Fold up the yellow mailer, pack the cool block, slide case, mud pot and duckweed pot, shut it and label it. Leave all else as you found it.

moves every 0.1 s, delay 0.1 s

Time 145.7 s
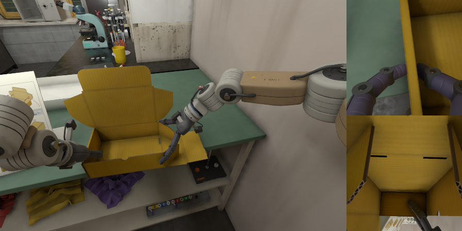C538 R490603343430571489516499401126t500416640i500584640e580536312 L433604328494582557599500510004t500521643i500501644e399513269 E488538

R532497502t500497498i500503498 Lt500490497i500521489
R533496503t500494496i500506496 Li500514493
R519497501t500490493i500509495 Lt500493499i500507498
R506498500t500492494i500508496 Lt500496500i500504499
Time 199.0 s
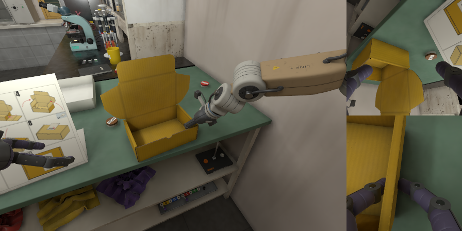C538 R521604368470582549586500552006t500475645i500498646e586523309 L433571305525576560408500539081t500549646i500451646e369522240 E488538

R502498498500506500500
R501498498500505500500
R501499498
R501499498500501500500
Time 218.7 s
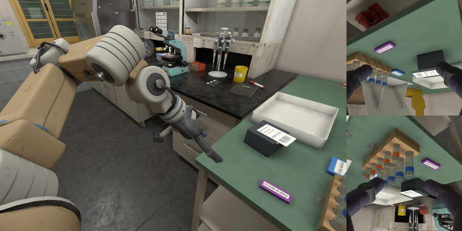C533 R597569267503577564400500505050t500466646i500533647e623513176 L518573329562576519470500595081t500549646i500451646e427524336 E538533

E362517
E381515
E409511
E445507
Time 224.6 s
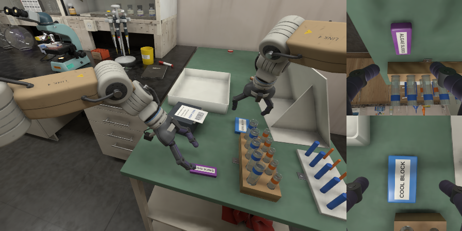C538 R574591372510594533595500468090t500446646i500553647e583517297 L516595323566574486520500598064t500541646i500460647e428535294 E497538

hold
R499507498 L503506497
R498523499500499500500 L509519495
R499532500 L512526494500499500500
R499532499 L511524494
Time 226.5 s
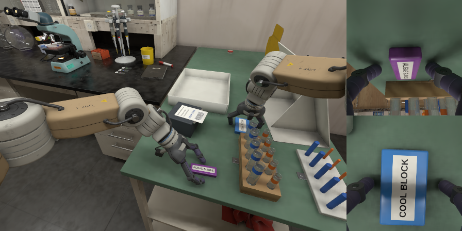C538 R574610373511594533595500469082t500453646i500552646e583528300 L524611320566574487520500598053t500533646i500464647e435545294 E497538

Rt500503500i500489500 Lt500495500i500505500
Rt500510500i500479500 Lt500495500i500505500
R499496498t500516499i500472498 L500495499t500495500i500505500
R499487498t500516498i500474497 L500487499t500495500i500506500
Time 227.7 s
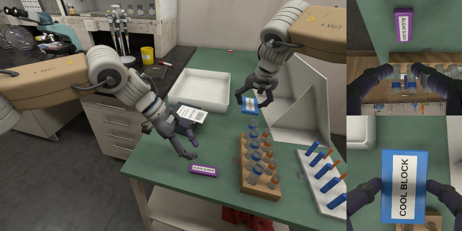C538 R574581373510594533595501469052t500465646i500534646e580514296 L515585322566574487519500598020t500516646i500479647e426531293 E497538

R499467497 L488471501t500496500i500505500
R499484497 L494487499t500496500i500505500
Lt500496500i500505500
Lt500495500i500505500
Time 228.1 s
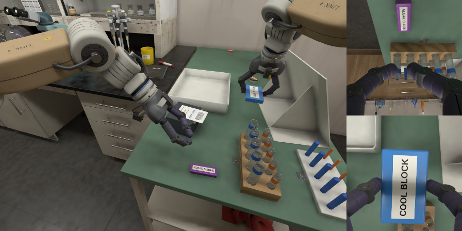C538 R574570373510594533595501469052t500465646i500534646e573510295 L511576323566574487519500598010t500511646i500484647e424524292 E497538

Lt500495500i500505500
Lt500496500i500505500
Li500505500
R498500495 L499498498i500505500e502496499
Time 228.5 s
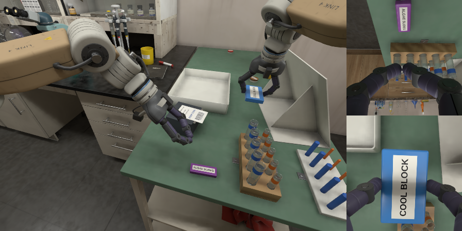C538 R574570373510594533595500469052t500465646i500534646e573510295 L511576323566574487520500598000t500505646i500490647e424524292 E497538

Li500506500
Lt500495498i500508497
Lt500491496i500512494
L499499498t500495498i500506497
L499500498
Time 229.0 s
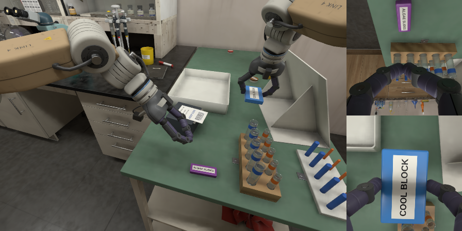C538 R574571373510594533595500469052t500465646i500534646e574510295 L511576323566574487520500598000t500505646i500493647e424523292 E497538

L501505498t500503500i500499499
L503511498t500517501i500485500
L504515498t500528500i500474500
L504516498t500526500i500474500
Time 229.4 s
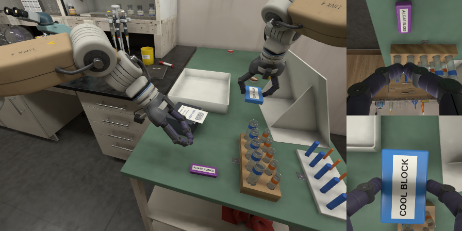C538 R574571373510594533595500469052t500465646i500534646e574510295 L512579323566574487520500598002t500509646i500490647e424525292 E497538

L505515498t500517499
L504515498t500506499i500493499
L504516498
L504516498500501500500i500499500
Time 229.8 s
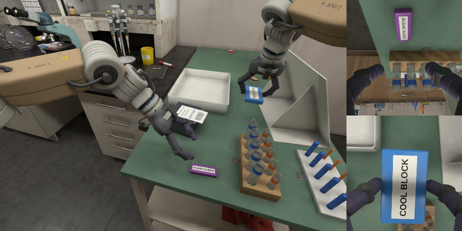C538 R574571373510594533595500469052t500465646i500534646e574510295 L514586322566574487520500598053t500535646i500466647e426530293 E497538

L504515499
L504515498
L504515498
L504515498
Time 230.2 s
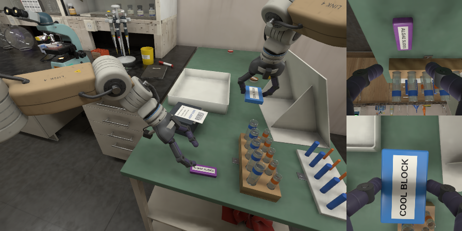C538 R574571373510594533595500469052t500465646i500534646e573510295 L516594322565574486521500598054t500535646i500465647e429535294 E497538

L502510498
hold
hold
hold
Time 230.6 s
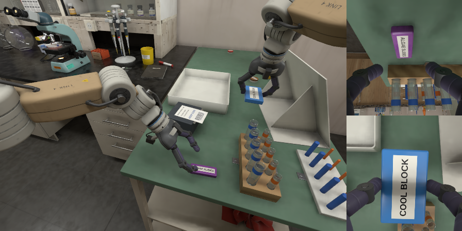C538 R574571373510594533595500469052t500465646i500534646e573510295 L517598322565574486521500598054t500535646i500465647e429537294 E497538

L506510496500499500500
L512521493
L512521494
L509517496501499500500
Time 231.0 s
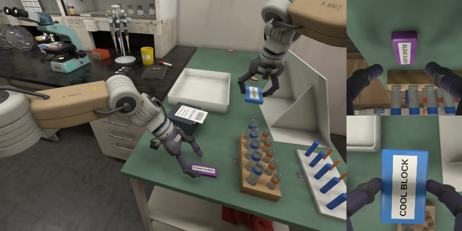C538 R574571373510594533595500469052t500465646i500534646e573510295 L521605321565574486520501598054t500535646i500465647e432541294 E497538

Rt500516497i500476494 L507513496
L505511497
L503506498
hold
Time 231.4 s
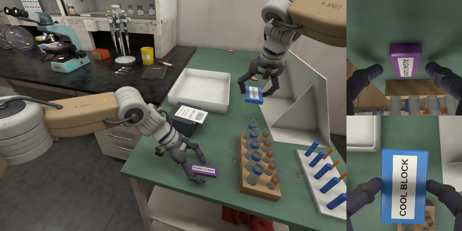C538 R574571373510594533595500469052t500465646i500534646e573510295 L524611320565575487519500598054t500535646i500465647e435545294 E497538

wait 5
L499498499
hold
hold
Lt500496500i500505500
hold
Lt500496500i500505500
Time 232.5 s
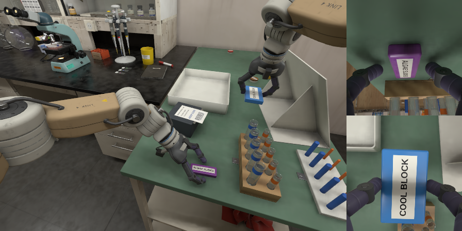C538 R574571373510594533595500469052t500465646i500534646e573510295 L524610320565575487519500598053t500535646i500465647e435544294 E497538

Lt500496500i500505500
Lt500496500i500505500
Lt500496500i500505500
Lt500496500i500505500
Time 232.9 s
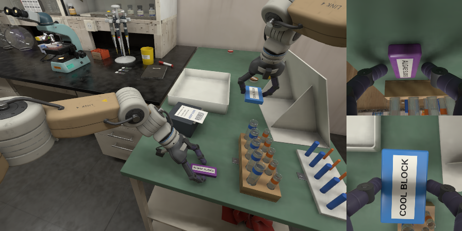C538 R574571373510594533595500469052t500465646i500534646e573510295 L524610320565575487519500598040t500529646i500472647e435544294 E497538

Lt500496500i500505500
Lt500496500i500505500
Lt500496500i500505500
Lt500496500i500505500
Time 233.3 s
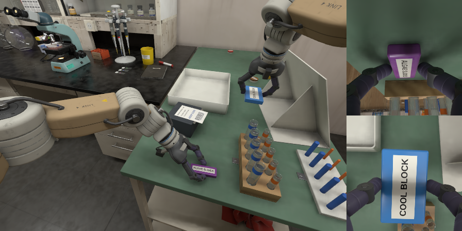C538 R574571373510594533595500469052t500465646i500534646e573510295 L524610320565575487519500598030t500524646i500478647e435544294 E497538

Lt500497499i500506498
Lt500492497i500514495
Lt500486495i500522491
Lt500485495
Lt500485495i500522491
Lt500485495
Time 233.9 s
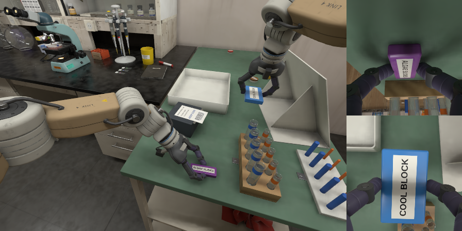C538 R574571373510594533595500469052t500465646i500534646e573510295 L524610320565575487519500598026t500523646i500480646e435544294 E497538

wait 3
L499489498
L497478499
L490466500
L484457501
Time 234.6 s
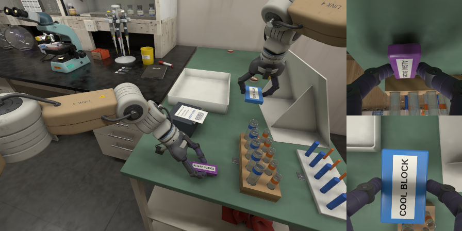C538 R574571373510594533595500469052t500465646i500534646e573510295 L524606320565575488519500598026t500523646i500480646e434542294 E497538

L480454502
L480452503
L481453502
L482457501
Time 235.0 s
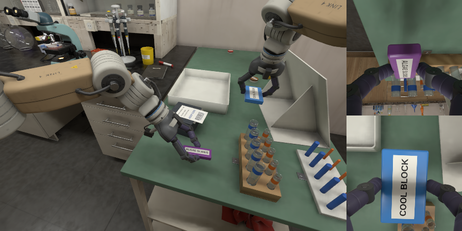C538 R574571373510594533595500469052t500465646i500534646e574510295 L515584322566575488519499598026t500523646i500480646e425528293 E497538

L488473500
hold
hold
hold
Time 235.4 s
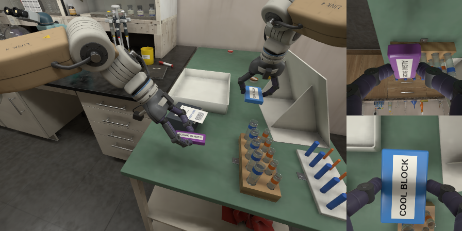C538 R574571373510594533595500469052t500465646i500534646e574510295 L511575322565575488519500598026t500523646i500480646e424524292 E497538

hold
hold
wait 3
R495496481 L488489488
R490491466e533478485 L476478477
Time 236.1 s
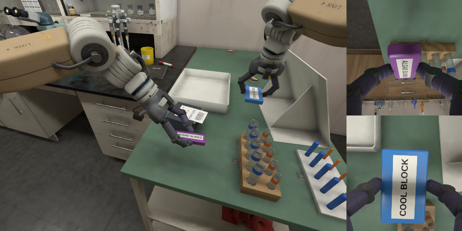C538 R573571372510594532595500469052t500465646i500534646e577508294 L511575322565575487519500598026t500523646i500480646e421523291 E497538

R488486460501499500500e530474480 L468475474500496500500
R486489461500498500500e519480483 L464480479499491500500e457496486
R482492464499496500500e512483484 L460487488499485500500
R479493467499494500500e506485487 L460493496499479501500
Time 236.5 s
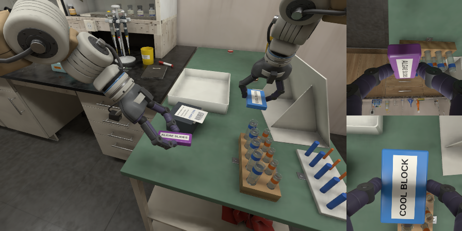C538 R569567358510593534596500471052t500465646i500534646e588499287 L499566314566575493512499599026t500523646i500480646e407521287 E497538

R476495470499491500500 L461496499499476501500
R472495472500489500500 L461497500499476501500
R470496475500487500500 L462498500499476501500
R469498476500486501500 L462498501500475501500
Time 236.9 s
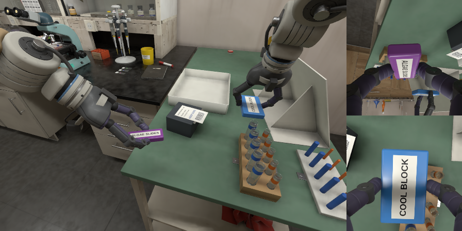C538 R558565346506593536599500483052t500465646i500534646e591494282 L482565314564575514478500597026t500523646i500480646e390523279 E497538

R469498477500486501500 L463498501500476501500
R469497477500485500500 L464498501499476501500
R469497478500485500500 L464498501499476501500
R469498478500485500500 L464497501500476501500
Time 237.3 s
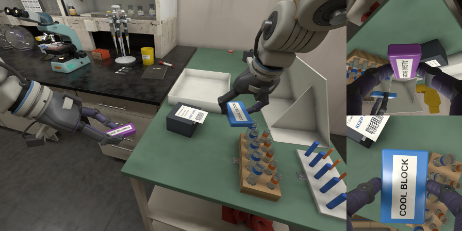C538 R542565335497593537600500508052t500465646i500534646e589491280 L463565316552576539439501580026t500523646i500480646e378523267 E497538

R468498478500485500500 L464497501500476501500e491491484
R471498479500486501500 L467498502500477501500e493486484
R483498486500492501500 L479498501500485501500e498489491
R495499495
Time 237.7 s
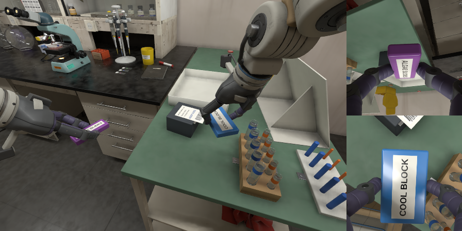C538 R530564327490593536596499527052t500465646i500534646e586490280 L449564317537576553418500557026t500523646i500480646e374519262 E497538

hold
hold
hold
hold
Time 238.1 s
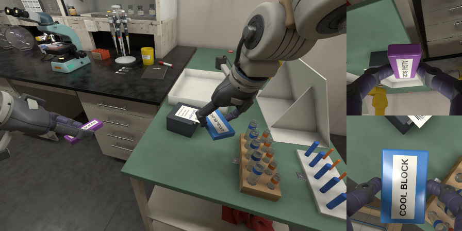C538 R529565326489593536596500529052t500465646i500534646e586490280 L447564317534576555415500553026t500523646i500480646e374518261 E497538

R501498499 L502498498
R502497501 L503498498
hold
hold
hold
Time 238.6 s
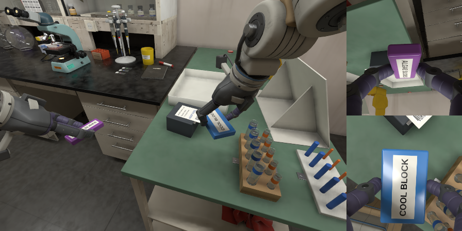C538 R529564326489593536596500529052t500465646i500534646e586490280 L447564317534576555415500553026t500523646i500480646e375518261 E497538

L501499499
B498497500
B493491500
B489485500
B485480500
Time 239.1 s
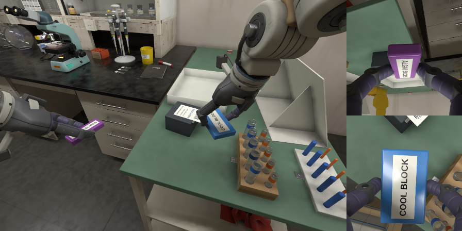C538 R529564326489593536596500528052t500465646i500534646e586490280 L448564317535576555415500553026t500523646i500480646e375518261 E497538

R502499499 B480475500
R501499499500499500500 B476470500
B473465501
B468459501
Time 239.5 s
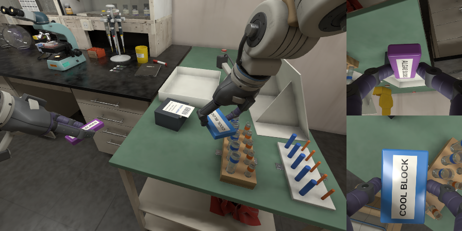C538 R529564326489593536596500529052t500465646i500534646e585490281 L448564317534576555415500553026t500523646i500480646e373518263 E497538

B466457500
B463453500
B462450500
B460448500
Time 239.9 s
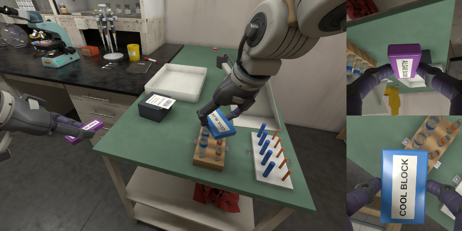C538 R529564326489593536596500529052t500465646i500534646e587490280 L447564317534576555415500553026t500523646i500480646e375518261 E497538

B458447500
B458447500
B457445500
B458446500
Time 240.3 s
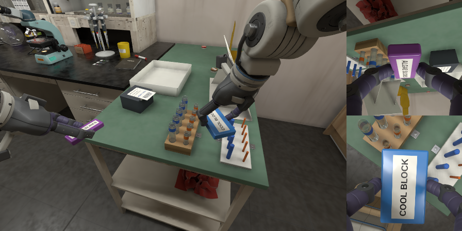C538 R529564326489593536596500529052t500465646i500534646e583490282 L447564317534576555415500553026t500523646i500480646e372518263 E497538

B458446500
B460449500
B463452500
B464454501
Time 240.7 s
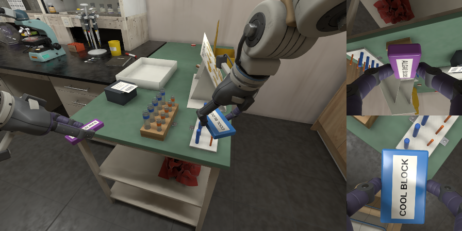C538 R529564327489593536596500529052t500465646i500534646e583490282 L447564317534576555415500553026t500523646i500480646e371518263 E497538

B466457501
B471462500
Lt500484494i500521492 B474466500
B478472500
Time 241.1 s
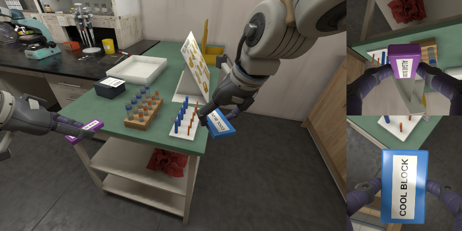C538 R529564327489593536596500529052t500465646i500534646e586490281 L447564317534576555415500553026t500523646i500480646e374518262 E497538

B482477500
B485481500
B490487500
B495494500
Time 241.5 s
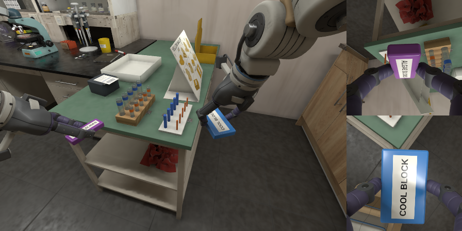C538 R529564327489593536596500529052t500465646i500534646e585490281 L447564317534576555415500553026t500522645i500480646e374518262 E497538

B499497501
B502495502
B505491504
B507486507
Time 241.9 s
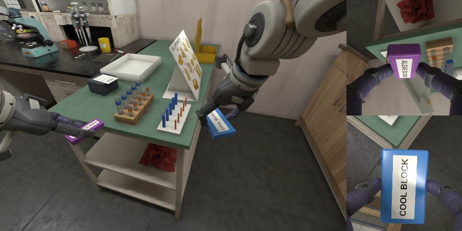C538 R529564327489593536596500529052t500465646i500534646e587490280 L447564317535576555415500553026t500522645i500480646e375518262 E497538

B509480510
B511475512
B514470514
B516465516
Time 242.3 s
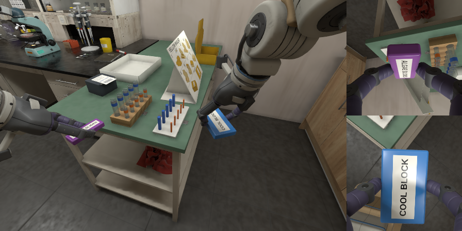C538 R529564327489593536596500529052t500465646i500534646e587490281 L448564317534576555415500553026t500522645i500480646e375518262 E497538

B518461519
B519458520
B521453522
B523449524
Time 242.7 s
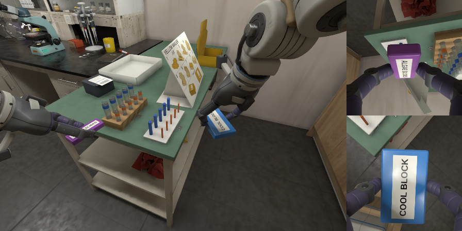C538 R529564327489593536596500529052t500465646i500534646e587490280 L447564317534576555415500553026t500522645i500480646e375518262 E497538

B525445526
B527443527
B527442528
B529438530
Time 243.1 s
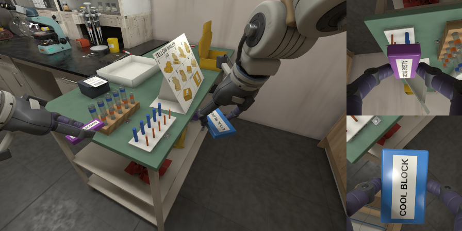C538 R529564327489593536596500529052t500465646i500534646e584490278 L447564317534576555415500553026t500522645i500480646e372518261 E497538

B530436530
B530435531
B530435531
B531434531
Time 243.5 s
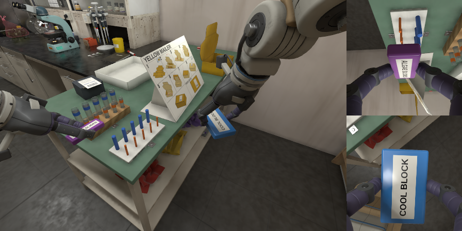C538 R529564326489593536596500529052t500465646i500534646e586490280 L447564317534576555415500553026t500522645i500480646e374518261 E497538

B532432532
B531434531
B530435531
B530436531
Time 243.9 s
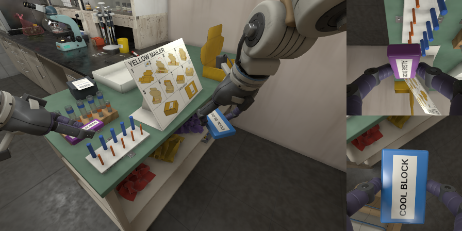C538 R529564326489593536596500529052t500465646i500534646e586490280 L447564317534576555415500553026t500522645i500480646e374518261 E497538

B529437530
B529438529
B528440529
B526443527
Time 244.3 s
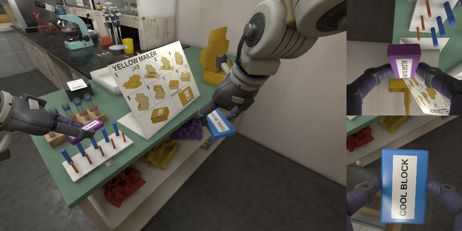C538 R529564326489593536596500529052t500465646i500534646e583490278 L447564317534576555415500553026t500522645i500480646e372518261 E497538

B525445526
B523450524
B522453522
B520456521
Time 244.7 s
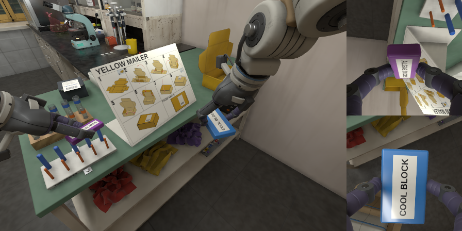C538 R529564326489593536596500529052t500465646i500534646e584490278 L447564317534576555415500553026t500522645i500480646e372518261 E497538

B518461518
B516464517
B514469515
B512474512
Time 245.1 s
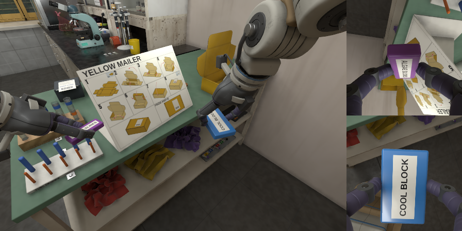C538 R529564326489593536596500529052t500465646i500534646e584490279 L447564317534576555415500553026t500522645i500480646e373518261 E497538

B509479510
B507483508
B505488505
B503494503
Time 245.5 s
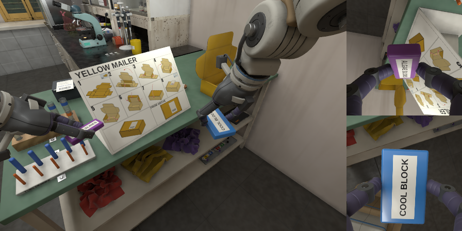C538 R529564326489593536596500529052t500465646i500534646e585490279 L447564317534576555415500553026t500522645i500480646e374518261 E497538

B501498502
B502496502
B504491504
B506485507
